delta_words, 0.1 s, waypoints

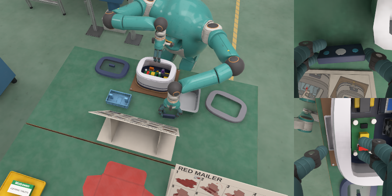R 77 950 871, 1 100 -2, -29 -2 -96, 46, tips 0 -32 146, 12 31 147, -12 31 147. L 136 1070 537, -1 100 -10, 96 -1 -27, 59, tips 0 39 145, 12 -32 146, -12 -43 147. Base. Camera 1100, 0 86 52, 100 0 0

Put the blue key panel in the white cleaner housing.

R left 31 up 3 away 10 ccw 1 open 57t500469499i500531499m500532499 L right 0 tipaway 0 close 14t500494499i500499500m500511499 B500500500
